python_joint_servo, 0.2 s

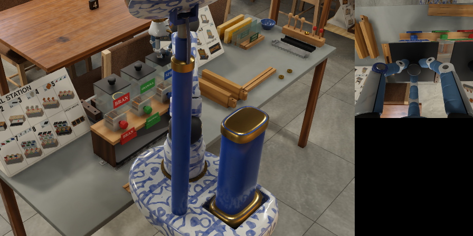R joints 48 31 21 73 -14 82 -86, 466 -303 369, -9 -1 -100, 51 86 -6, 23, tips 0 -20 145, 18 10 145, -16 10 145. Torso joints 586. Base. Camera -711 868 1342, 53 -58 -62, -73 -69 1
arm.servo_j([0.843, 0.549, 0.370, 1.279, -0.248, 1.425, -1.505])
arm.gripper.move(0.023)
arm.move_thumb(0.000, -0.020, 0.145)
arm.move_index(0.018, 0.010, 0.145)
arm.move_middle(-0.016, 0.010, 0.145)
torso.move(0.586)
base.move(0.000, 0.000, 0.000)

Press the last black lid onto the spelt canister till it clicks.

arm.servo_j([0.843, 0.553, 0.368, 1.290, -0.249, 1.410, -1.504])
arm.gripper.move(0.008)
arm.move_thumb(0.001, 0.001, 0.135)
arm.move_index(-0.009, -0.006, 0.126)
arm.move_middle(0.007, -0.002, 0.132)
